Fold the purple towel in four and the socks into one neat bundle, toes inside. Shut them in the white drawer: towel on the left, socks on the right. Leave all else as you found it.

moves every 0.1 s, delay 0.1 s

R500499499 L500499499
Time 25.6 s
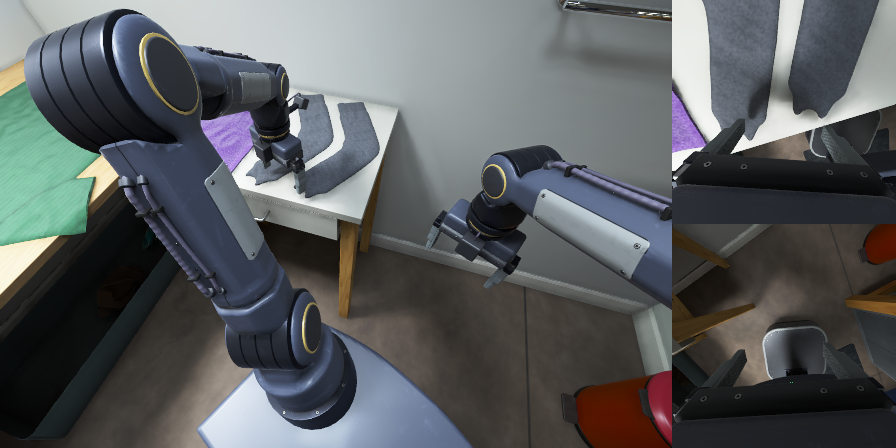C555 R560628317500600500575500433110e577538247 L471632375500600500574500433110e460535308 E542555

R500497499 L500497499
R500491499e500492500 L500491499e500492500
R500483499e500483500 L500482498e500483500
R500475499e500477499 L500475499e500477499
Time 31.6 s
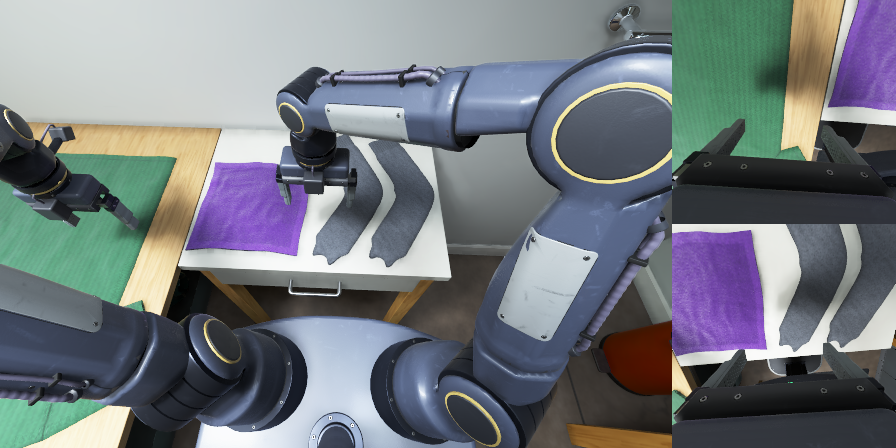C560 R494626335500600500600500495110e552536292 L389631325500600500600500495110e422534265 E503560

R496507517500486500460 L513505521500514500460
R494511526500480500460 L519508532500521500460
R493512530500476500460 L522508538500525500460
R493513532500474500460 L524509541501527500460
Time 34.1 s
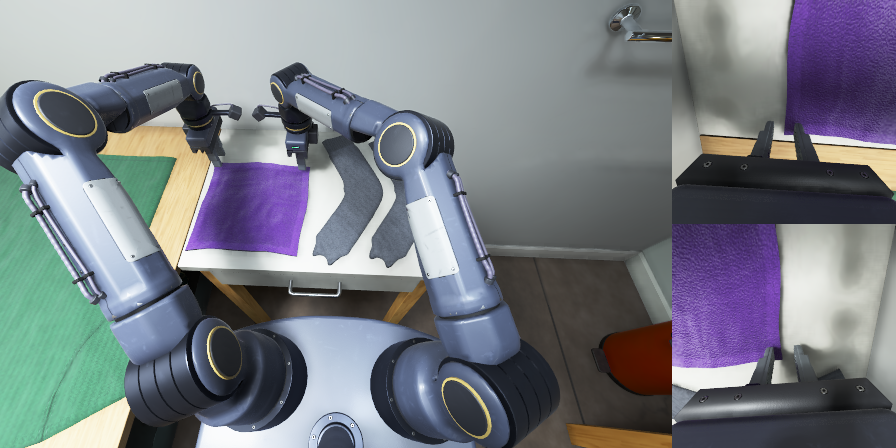C560 R480657387500600500504500600028e531582329 L424657390500600500496500400028e417565318 E503560

R502498498
L502498498
hold
hold
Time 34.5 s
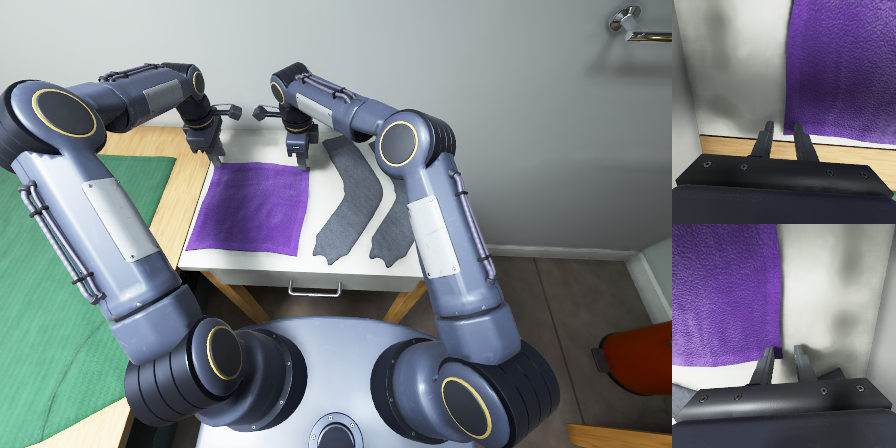C560 R481657387500600500504500600028e532582329 L424657389500600500496500400028e417565318 E503560

hold
R500500498
R499501496 L501500498500501500500
R499501494 L501501497
R499501494 L502502496
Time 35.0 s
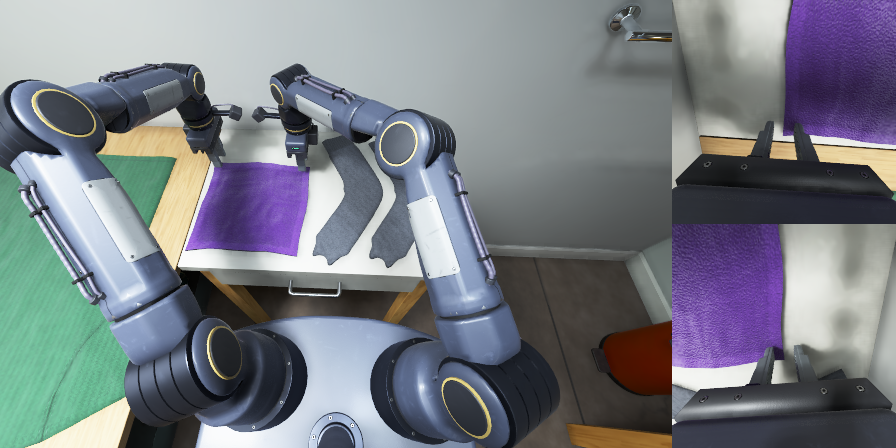C560 R480658386500600500505500600028e532581329 L425658389500600500495500400028e417565318 E503560

R500502495 L502502497
R500504497 L501503498
R501505499 L500504499
R501505499 L500505499
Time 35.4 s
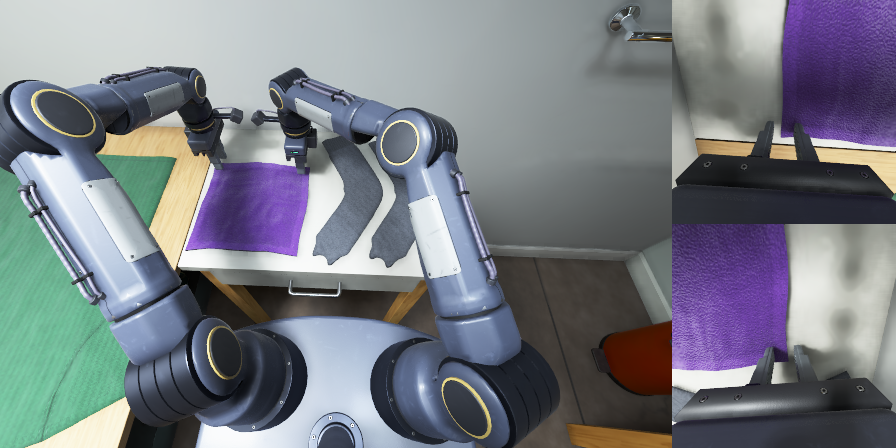C560 R480659385500600500505500600028e532581329 L425659388500600500495500400028e417565318 E503560

R501504499 L501505499
R501504499 L501505499
R501505499 L501505499
R501499499 L501499499
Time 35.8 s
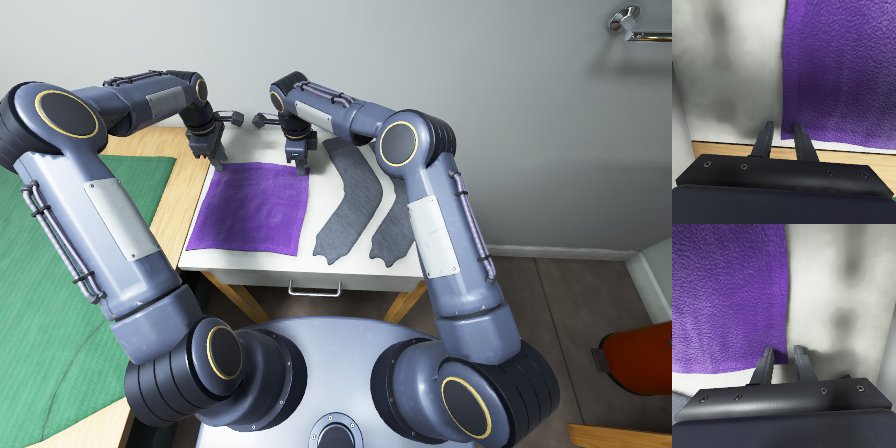C560 R480661385500600500505500600028e532582330 L425661389500600500495500400028e416566319 E503560

hold
hold
hold
hold
hold
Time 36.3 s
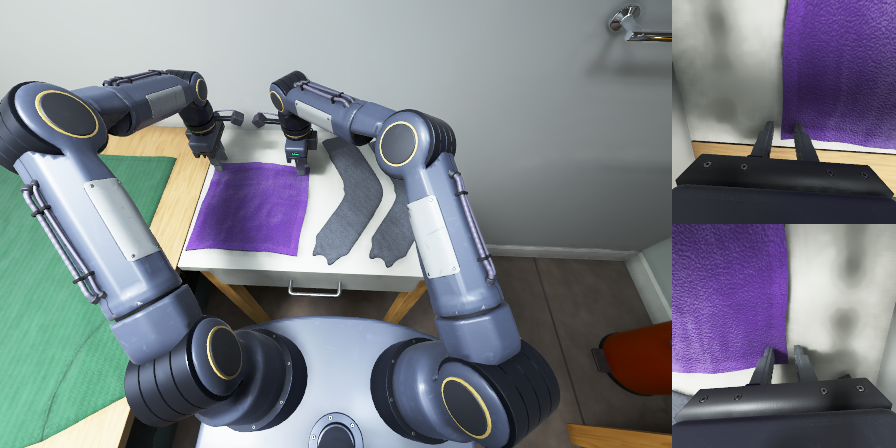C560 R480661385500600500505500600028e532582329 L425661389500600500495500400028e416566319 E503560

R500501499 L501501499
R500502499 L501502499
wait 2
R500502494501499500472 L501502493500500501472
R500503489 L501503489
R501503489 L500503489500500500500
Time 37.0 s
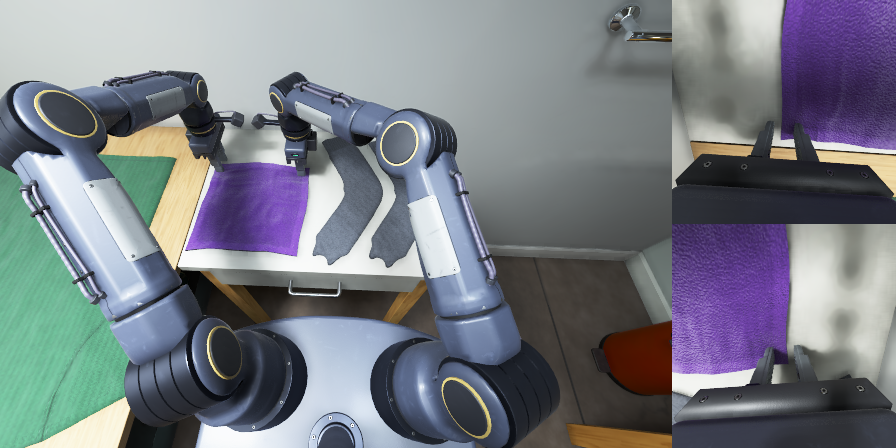C560 R480661383500600501504499600028e532580329 L425661387499600500495500400025e416565318 E503560

hold
hold
L501504499
hold
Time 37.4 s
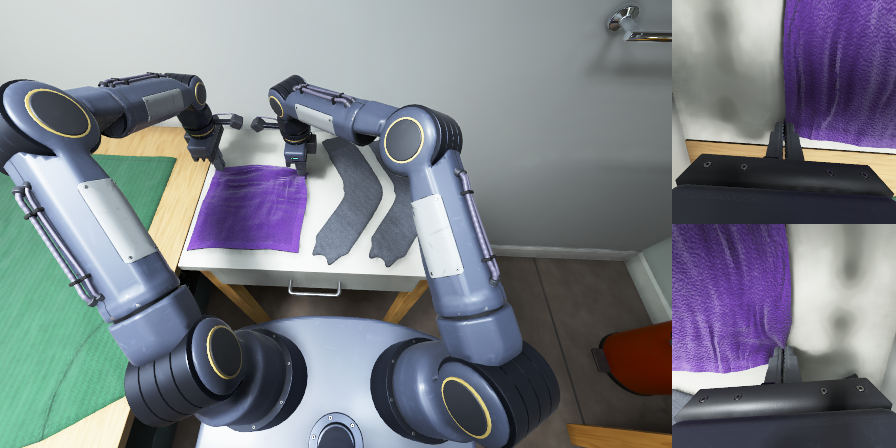C560 R479660383500600500504500600003e533579329 L424660386500600500495500400003e416564318 E503560

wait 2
R501503499 L501503498
R501494493502501500500 L500494492502500500500
R500482485504501500500 L500483485504500500500
R499470476505500500500 L499471475505500500500
R499463470506500500500 L498464469506500500500
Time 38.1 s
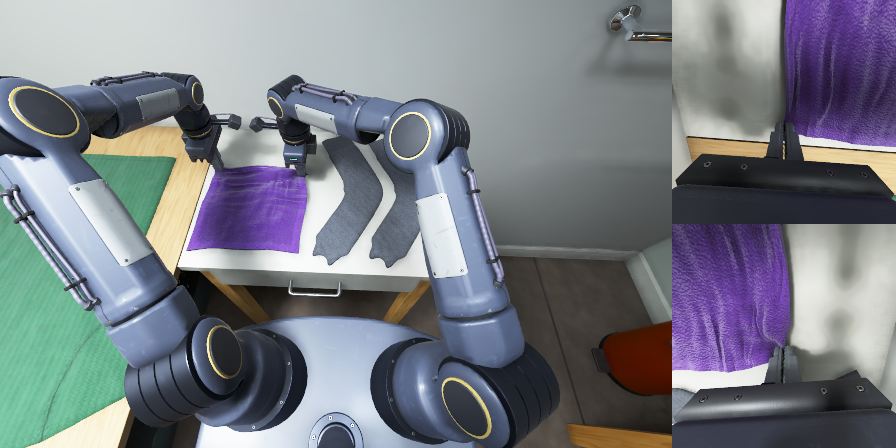C560 R479656378500600504504496600002e536571325 L425656382500600504495504400002e415557309 E503560

R499464464507500500500 L498464463507500500500
R498470460507500499500 L497469460507500500500
R497477456507500499500 L497476456507500500500
R497485454507500499500 L497484453507500500500
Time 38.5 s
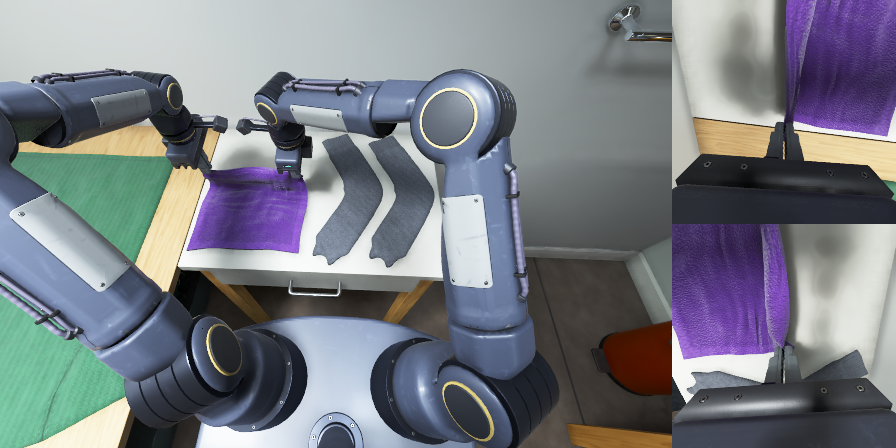C560 R478643364500599514504486599002e539554314 L423643367500599513495513401002e415543290 E503560

R498497453507500500500 L497496452507500500500
R498507453507500500500 L497507452507501499500
R497517454507500500500 L497517454507500499500
R498522458507500499500 L497522458507500500500
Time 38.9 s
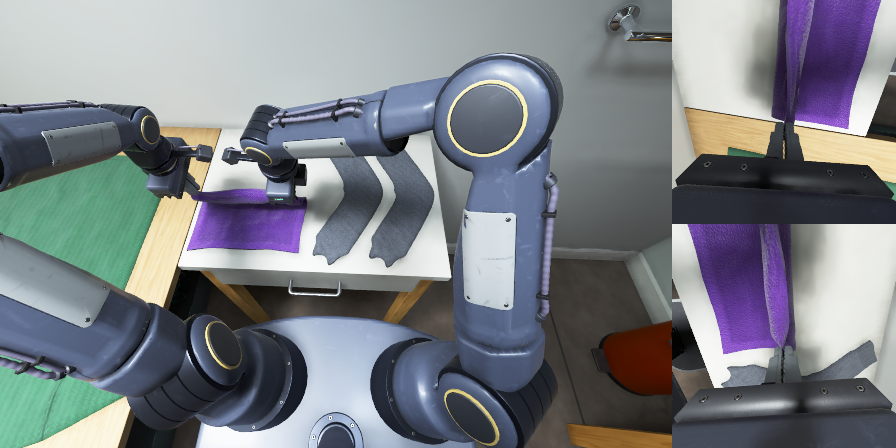C560 R477643345500597524504476597002e538545303 L422643348501597523495523403002e419536272 E503560

R498526462506500499500e480495486 L498526462507500500500
R499527466506500500500e477498487 L498527465506500500500
R499525474505500500500e477501489 L498524473505500500500
R500519482504500500500e481502491 L499518483504500500500
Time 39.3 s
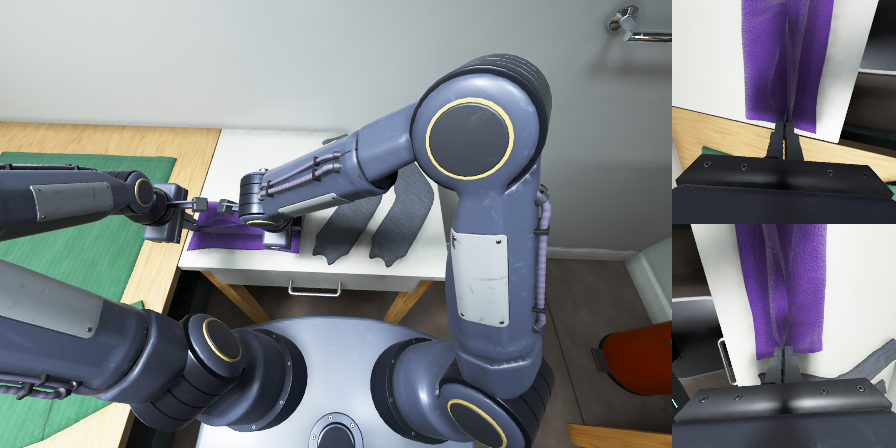C560 R476654330501595532504468595002e529544297 L421654333501595532495532405002e420535268 E503560

R501511490 L500510491
hold
hold
hold
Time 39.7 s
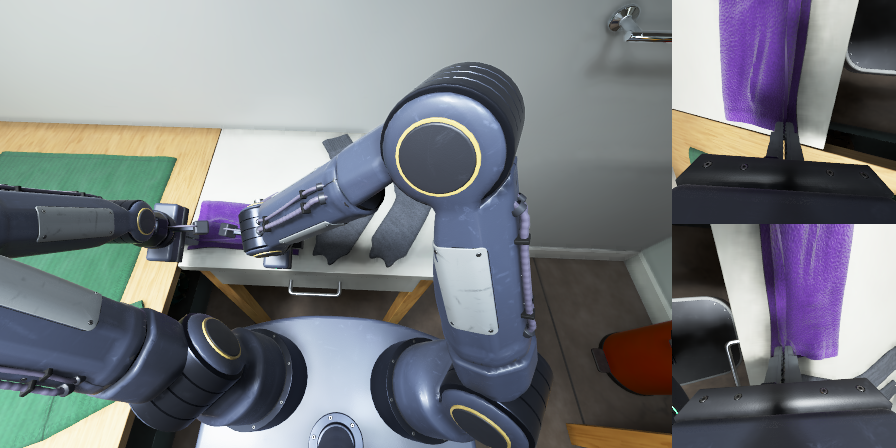C560 R476658327501594534504466594002e526544296 L421658330502594534495534406002e419535269 E503560

L500500499
hold
R500499498501500500528 L500499498501500500538
R500499497 L500499497
R501499494 L500499494
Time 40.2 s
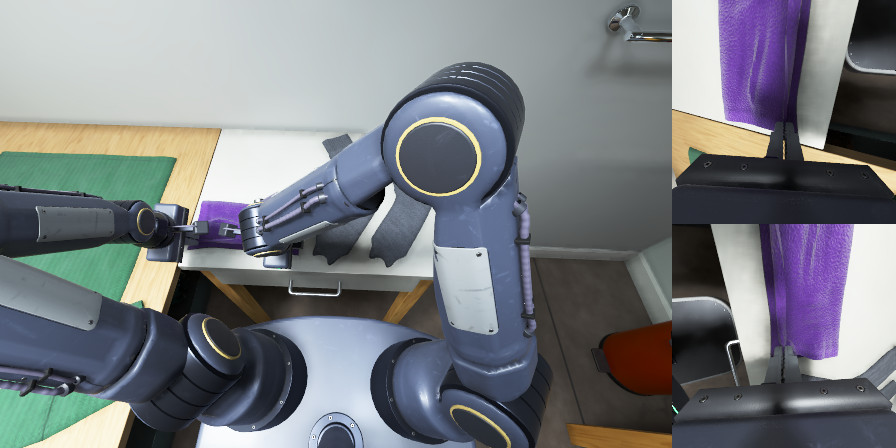C560 R476658326501594535504465594002e526544296 L421658329502594534495534406002e419535269 E503560

R501499491 L500498491
R500497489 L500496489
R500494490 L501494490
R502488494500502501500 L504488493499496500500
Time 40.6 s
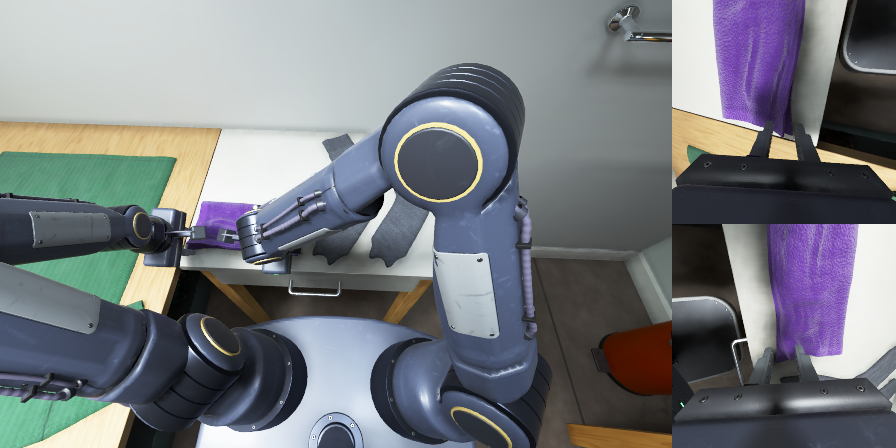C560 R476657323501594535504465594030e526543294 L420657326502594535495535406040e421534265 E503560

R505480501499505502500 L508480497498488499500
R511476510498508503500 L516476501498481498500
R517476519498510504500 L524479503497479498500
R522479525499511504500 L529484505497478498500
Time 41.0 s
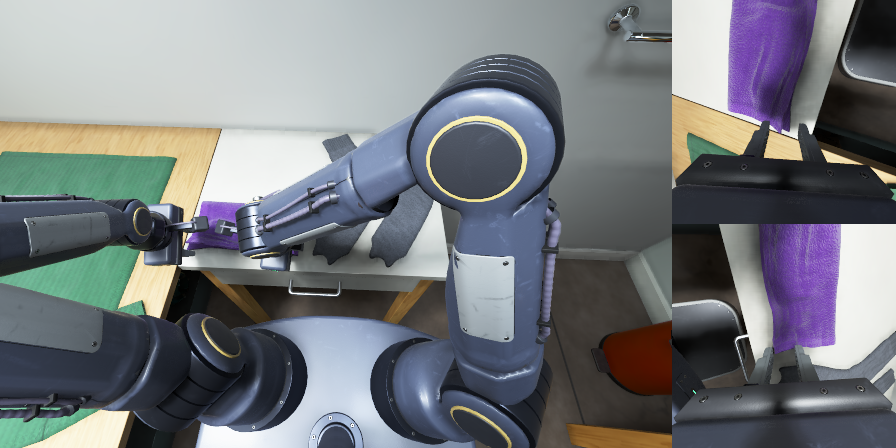C560 R478649325501594533513467593030e535539293 L425649326497595532514532406040e427532258 E503560

R527486531499513505500 L533489507497476497500
R532493536498514506500 L536494507497474497500
R537498541498515506500 L540498508497473497500
R540499545498516507500 L544499508497471497500
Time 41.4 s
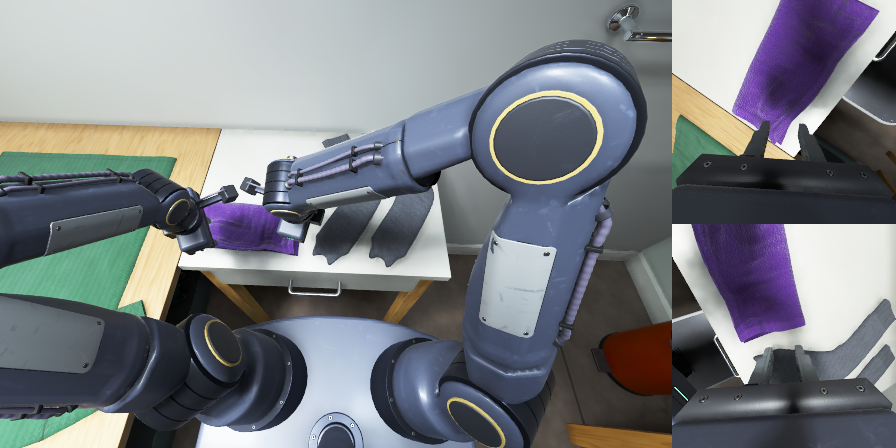C560 R490644339500595531532471590030e546539296 L438645329490596525545527415040e423533265 E503560

R541500547498517507500 L546500508497470496500e487513549
R540499547498517507500 L545500508496470496500
R540499547498517506500 L545501508496469496500
R541499546498517507500 L546502507496470497500
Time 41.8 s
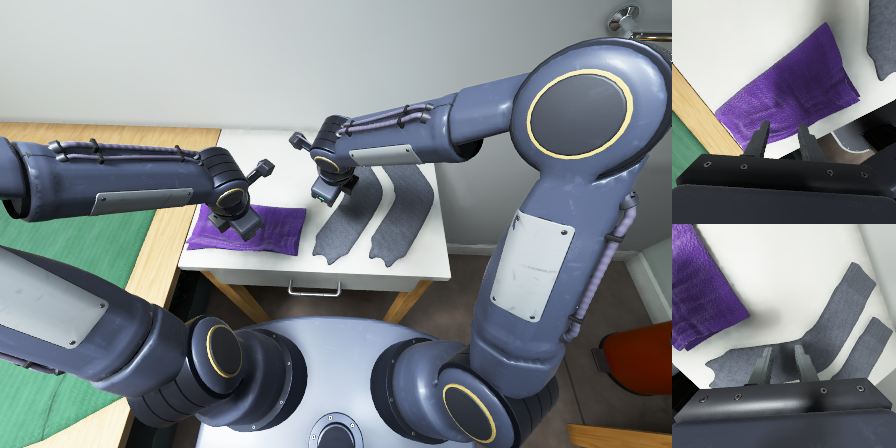C560 R506644358498596528555478580030e556542302 L456645332486598515577520439040e421539285 E503560

R541500546498517507500 L545508506497470497500
R540499546498517507500 L542515505497471497500
R539500547498517507500 L535518504497474497500
R540501546498516507500 L526518503497479497500
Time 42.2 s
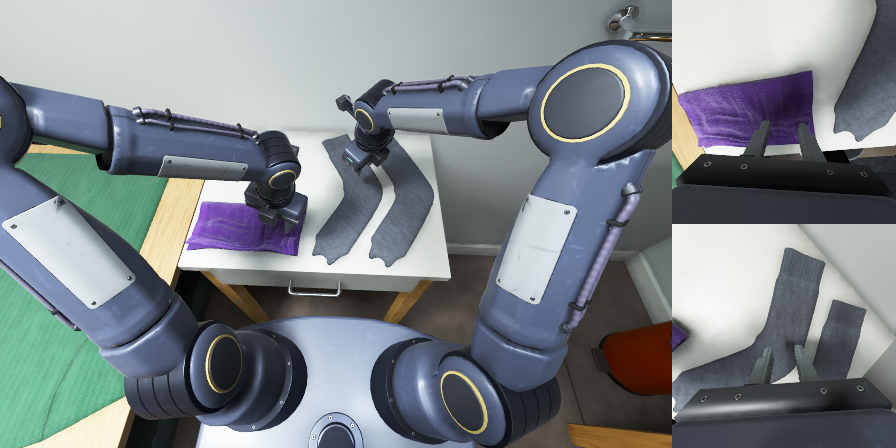C560 R522644378494597525575488565030e565548309 L474650335486599504596515475040e429545305 E503560

R536506542498515506500 L515512501499486498500
R532512537498514505500 L507505500
R525516529499512504500
R518515520499509504500
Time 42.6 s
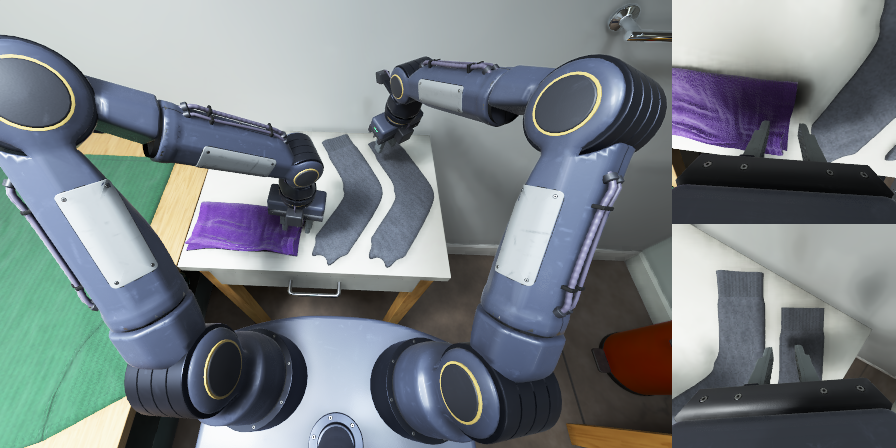C560 R537648395491597523588497548030e569558317 L480654336487599501599513492040e432547309 E503560

R510510511500506502500
hold
R499500500
hold
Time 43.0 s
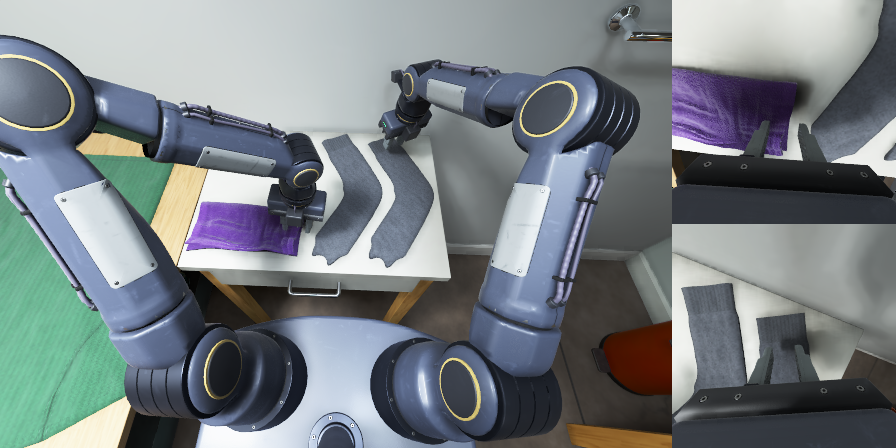C560 R540652399490597523591499541030e570560319 L480654336488599501599512491040e432547309 E503560

hold
hold
L499500499
R499499499 L499500500
L499500500
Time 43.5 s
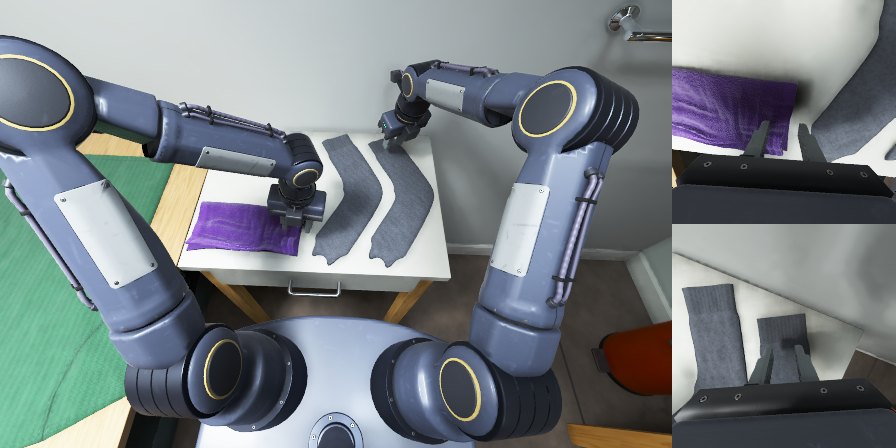C560 R540652400491597523591499541030e569560319 L480654336488599501599512491040e432547309 E503560

hold
hold
L500501499
L500508499
L500516499
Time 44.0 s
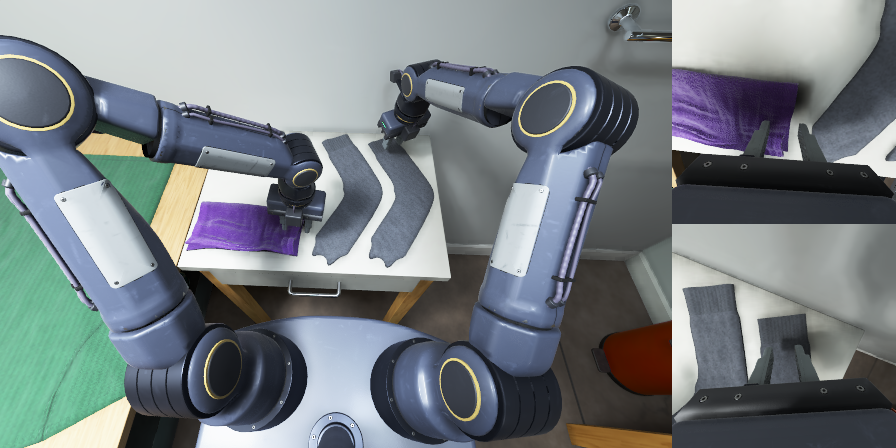C560 R540652400491597523591499541030e569560319 L480655336488599501599512491040e432548310 E503560

L500517499
L500513499
L500507499e498506506
hold
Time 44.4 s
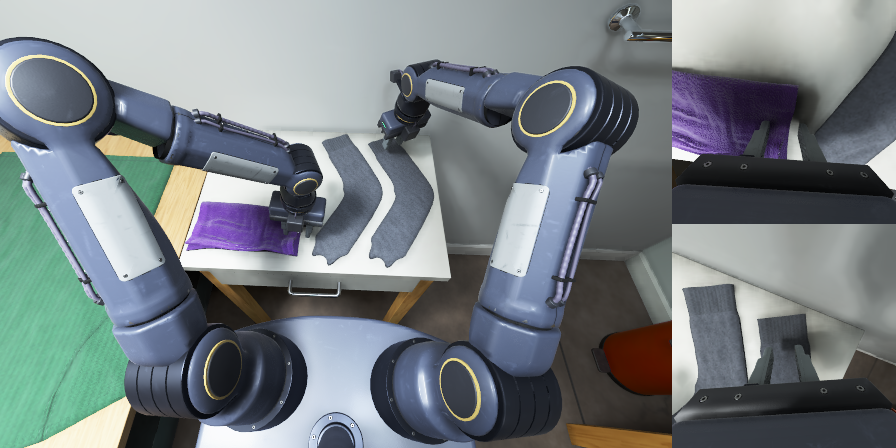C560 R540652400491597523591499541030e569561319 L479661336488599501599513491040e433550313 E503560

hold
hold
L495503499499500500460
L490504500
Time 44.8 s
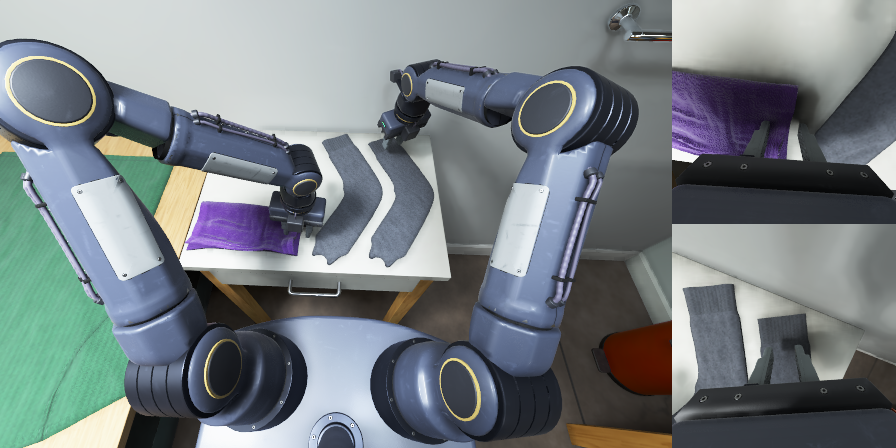C560 R540652400491597523591499541030e569561319 L479660336488599501599512491041e432550313 E503560

L486504500
L487504500
hold
L499504499
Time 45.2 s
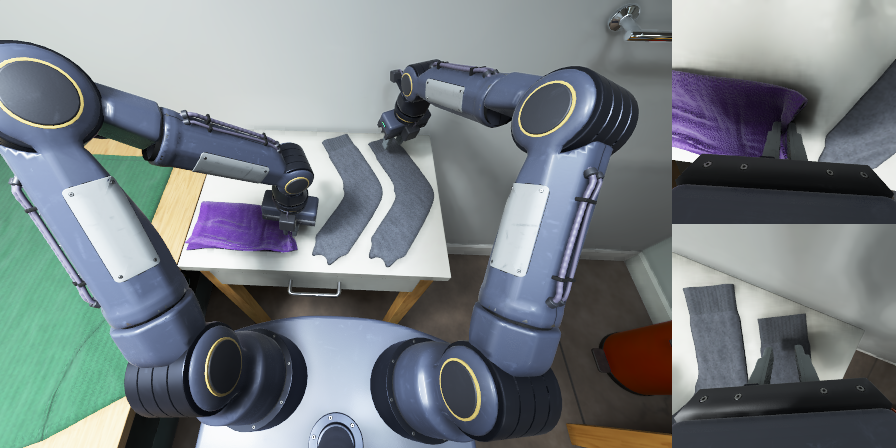C560 R540652400491597523591499541030e570561320 L475660337487599501599513491005e430550311 E503560

hold
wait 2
L499503498500500498500
L495493499500500494500
L489482499499500488500
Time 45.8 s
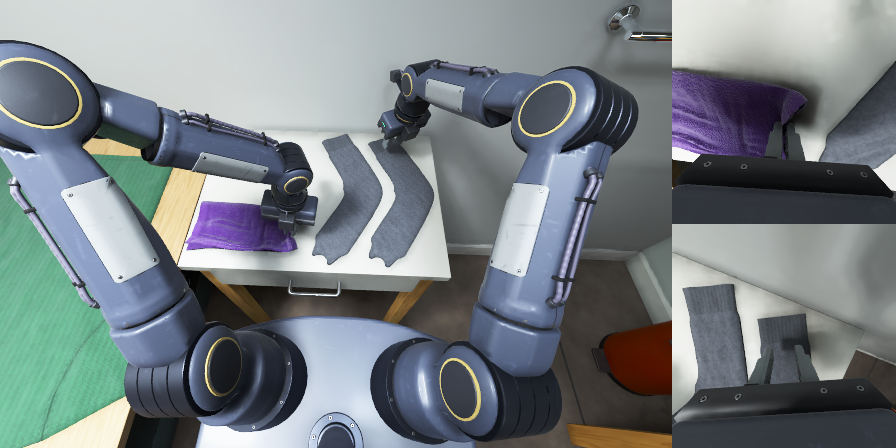C560 R540652400491597523591499541030e569561319 L475660337489599501599511491004e428549309 E503560

L482470500498500482500
L477461501498500479500
L473461502498500478500
L468464502498500478500
